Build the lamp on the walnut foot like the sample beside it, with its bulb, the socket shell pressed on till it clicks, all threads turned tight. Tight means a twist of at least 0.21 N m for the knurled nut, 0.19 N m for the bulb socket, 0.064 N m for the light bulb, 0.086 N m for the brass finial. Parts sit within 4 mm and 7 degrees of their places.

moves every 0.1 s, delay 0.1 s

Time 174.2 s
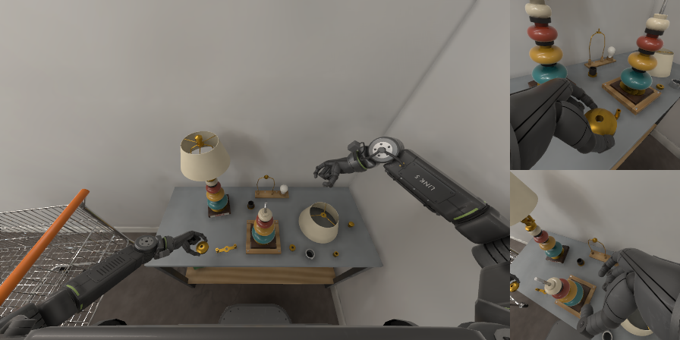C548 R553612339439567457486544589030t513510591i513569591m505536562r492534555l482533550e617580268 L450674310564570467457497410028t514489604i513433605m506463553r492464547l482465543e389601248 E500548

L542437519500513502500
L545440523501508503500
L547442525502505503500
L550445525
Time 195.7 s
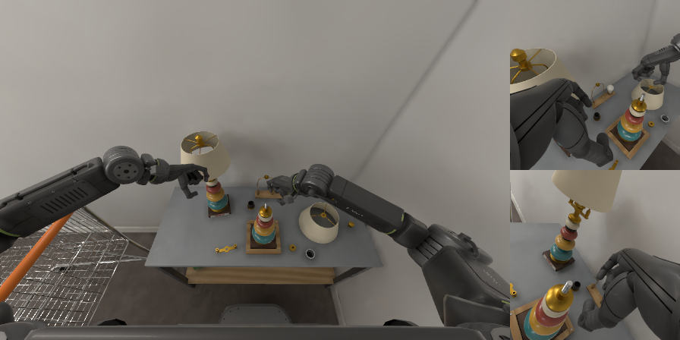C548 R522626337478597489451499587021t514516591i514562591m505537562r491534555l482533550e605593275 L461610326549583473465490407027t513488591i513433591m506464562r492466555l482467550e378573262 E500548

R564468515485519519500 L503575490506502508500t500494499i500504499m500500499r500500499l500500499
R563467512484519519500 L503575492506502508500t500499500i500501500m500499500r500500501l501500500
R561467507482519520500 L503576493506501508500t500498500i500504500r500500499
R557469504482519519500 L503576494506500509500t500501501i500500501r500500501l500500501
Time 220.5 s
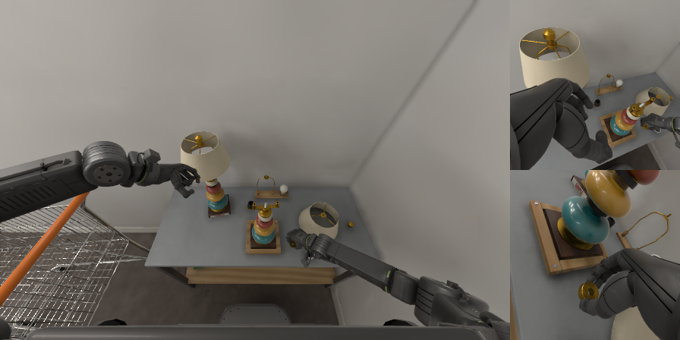C548 R542695319498600501438498579023t513520605i520556605m505556605r492535548l482535543e600609256 L460596322564572474497469405023t513485591i514436591m505463563r492467555l482467550e374552260 E500548

R476433502500488505500
R476430500499489504500
R476429496498491503500
R477428493498494502500
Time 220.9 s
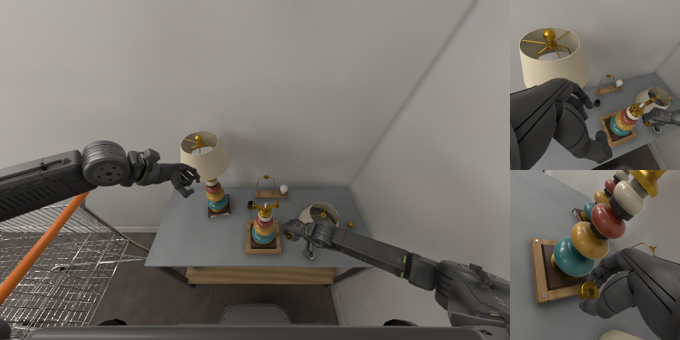C548 R535674320494600500429495571023t513520605i520556605m505556605r492535547l482535543e608599262 L460596322564572474497469405023t513485591i514436591m505463563r492467555l482467550e374552260 E500548

R477428490498496501500
R478428489498498499500
R477428491498500498500
R475429497499501497500
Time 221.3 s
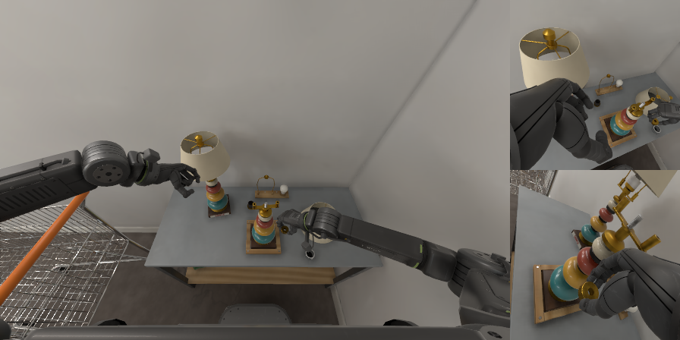C548 R527652317494600498427497569023t513520605i520556605m505556605r492535547l482535543e611593266 L460596322564572474497469405023t513485591i514436591m505463563r492467555l482467550e374552260 E500548

R472434509499501497500
R468439521500500497500
R467447532501499497500
R467456537502498497500
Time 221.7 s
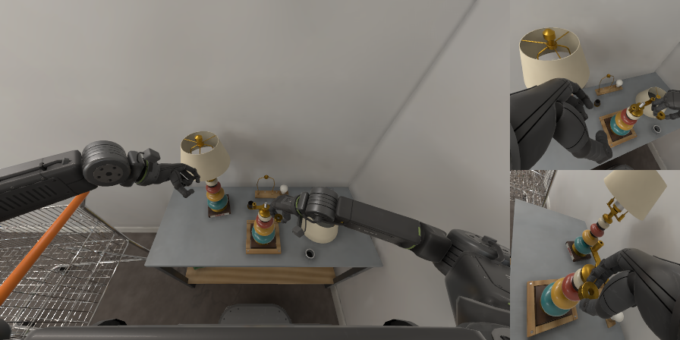C548 R517630324498600498428500569023t513520605i520556605m505556605r492535547l482535543e605591277 L460596322564572474497469405023t513485591i514436591m505463563r492467555l482467550e374552260 E500548

R473475533
R481492524502499498500
R490502513
hold
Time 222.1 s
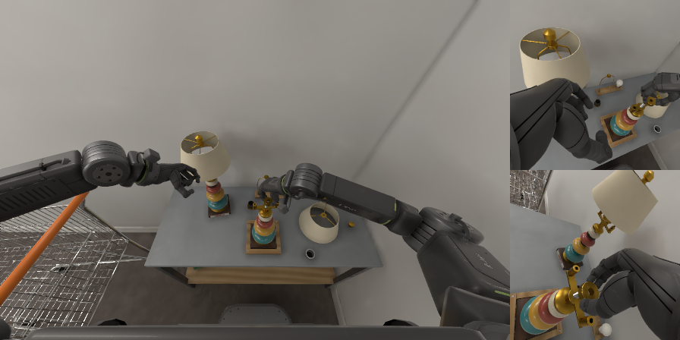C548 R511627331500600499427501568023t513520605i520556605m505556605r492535547l482535543e597591286 L460596321564572474497469405023t513485591i514436591m505463563r492467555l482467550e375552260 E500548

R499501501
hold
hold
hold
R501502499
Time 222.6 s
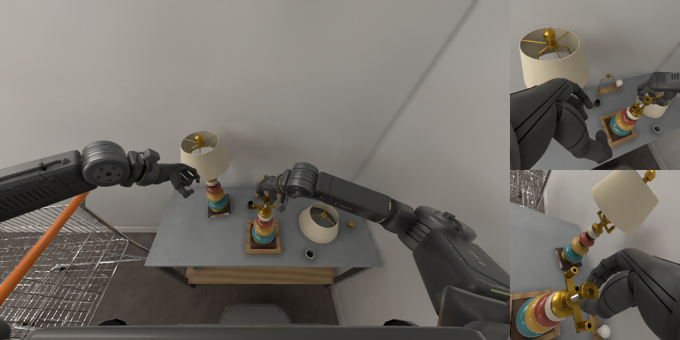C548 R511627332500600500427500568023t513520605i520556605m505556605r492535547l482535543e596591286 L460596322564572474497469405023t513485591i514436591m505463563r492467555l482467550e375552260 E500548

R501504498
R501507498
R501509498
R501510499
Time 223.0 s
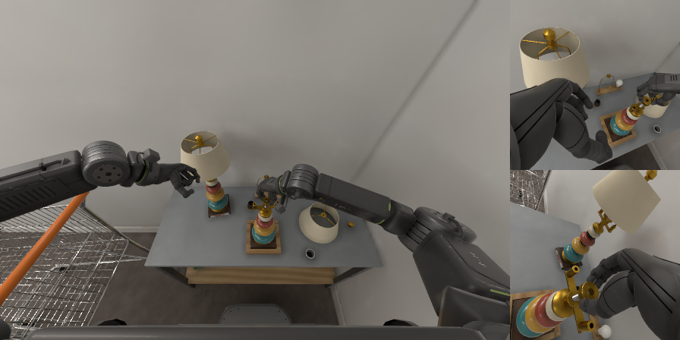C548 R511629332500600500427500568023t513520605i520556605m505556605r492535547l482535543e596592286 L460596322564572474497469405023t513485591i514436591m505463563r492467555l482467550e375552260 E500548

R500511499
R500508499
hold
hold
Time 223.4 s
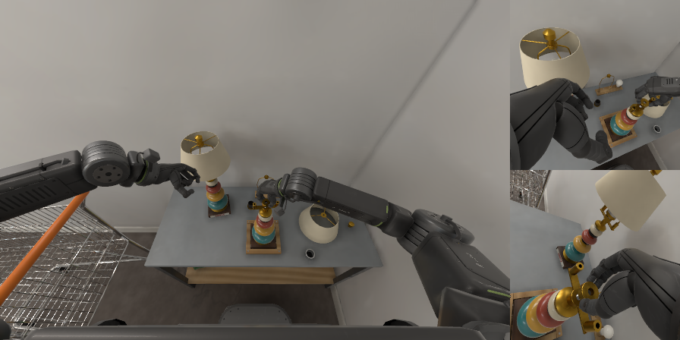C548 R511632332500600500427500568023t513520605i520556605m505556605r492535547l482535543e596593285 L460596322564572474497469405023t513485591i514436591m505463563r492467555l482467550e375552260 E500548

Ri500494499r499501499
hold
hold
hold
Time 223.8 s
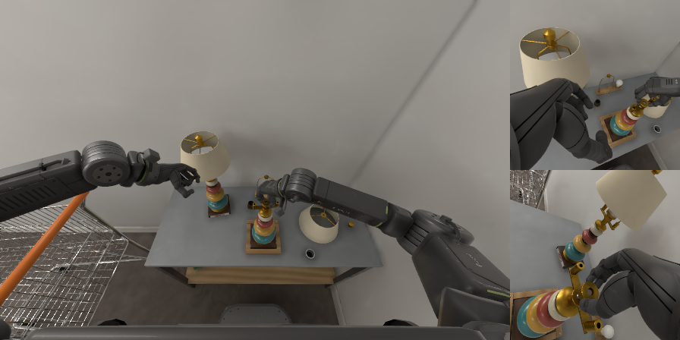C548 R511632332500600500427500568023t513520605i521555606m506556605r491536547l482535543e596593285 L460596322564572474497469405023t513485591i514436591m505463563r492467555l482467550e375552260 E500548

hold
R501499498
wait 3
R501502499
R501505499t501515496i498493498m499493497
R501508498
R501509498500501500500i499493498
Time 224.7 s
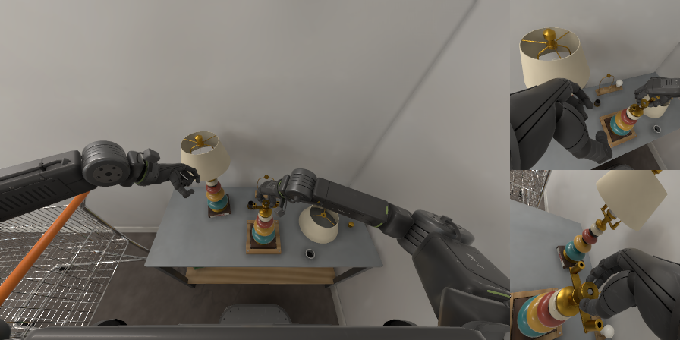C548 R511633332500600500427500568022t513521605i520556606m505556605r491536547l482535543e596593284 L460596322564572474497469405023t513485591i514436591m505463563r492467555l482467550e375552260 E500548

R501506498500508501500
R501503499500518501500
R501501499500535500500e487514499
R501500498500548500500e481507509
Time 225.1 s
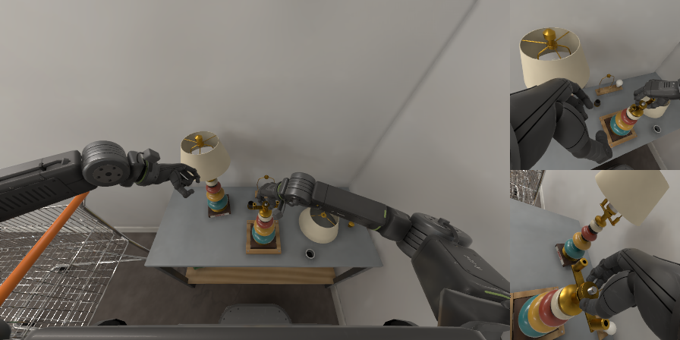C548 R511635332500600500434500575022t513521604i521556606m505556605r491536547l482535543e595596283 L460596322564572474497469405023t513485591i514436591m505463563r492467555l482467550e375552260 E500548

R499499498500551500500e480487526
R498499498500547501500e480447550
R498499498500541500500e473411566
R500500498500542500500t504513497m500491497e453385571
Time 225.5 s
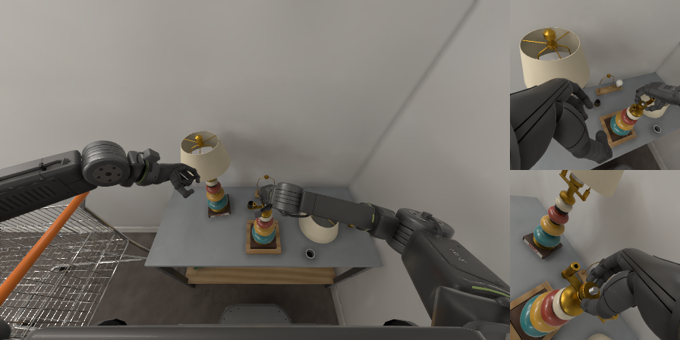C548 R509635331498600499485501599022t510522604i520555605m505558605r491536547l482535543e588586295 L460596322564572474497469405023t513485591i514436591m505463563r492467555l482467550e374552260 E500548

R504500499499550498500e425376562
R507499501500555498500t506512497e413392543 Le500501501
R508498502501551497500e422422523 Le500497501
R506498501501536497500t504507498i499497499m500494498e441450509
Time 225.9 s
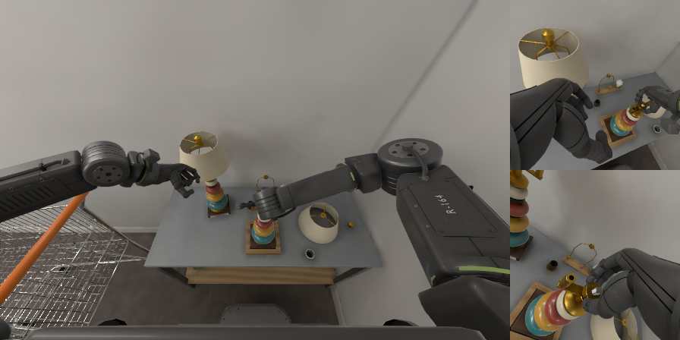C548 R509636331498600499530502595021t511523604i521554605m505559605r491536547l482535543e566552311 L460596321564572474497469405023t513485591i514436591m505463563r492467555l482467550e374553259 E500548

R504498500501513498500t498501500i500499500m500499500e466468502
R504499499500488499500t497499500i499500500m500501500e491476499
R504499499500461500500t497499500i500501500m500502500e518482496
R503500498499442500500t498499500i500501500m500502500e545495493
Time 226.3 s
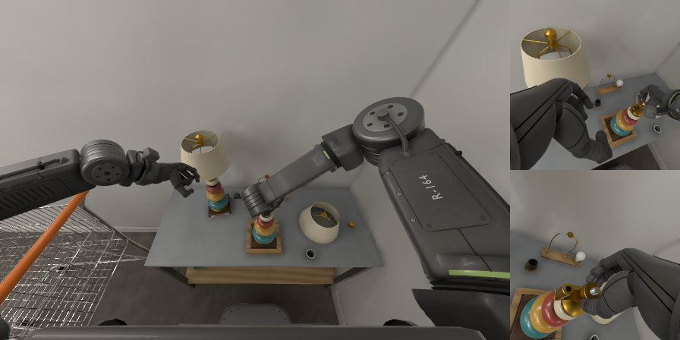C548 R511635332500600501542500591024t512521604i520556606m505559605r491536547l482535543e561543312 L460596321564572474497469405023t513485591i514436591m505463563r492467555l482467550e375551260 E500548

R502499498499430500500t498499500i500502500m500502500e567510487
R502499498500430500500m500499500e571520483
R502499499501442500500t499500499m500499500e563522482
R502498499502462501500t502506500i499493500m501496500r501498509l501498507e544522485
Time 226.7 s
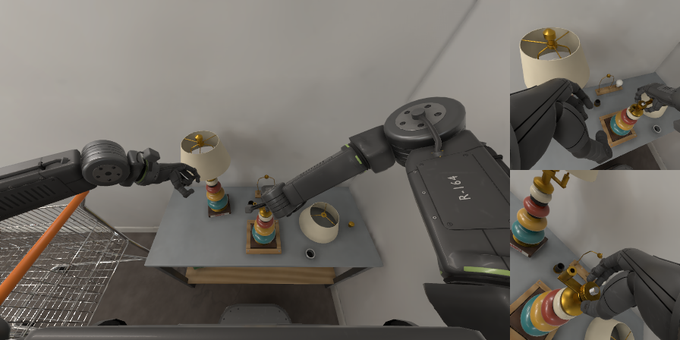C548 R510635331500600498474501596028t510519605i520558606m505561605r491536547l482535543e580546308 L460596322564572474497469405023t513485591i514436591m505463563r492467555l482467550e375552260 E500548

R501499499502487501500t502501500i499493500m501495500e529526489
R501499499501513500500i500497499m500495500
R501500499500539500500t501502500i500496499m500499500l500500502
R501500499499558500500t502508499i499493499m500498499r499500500e463514514
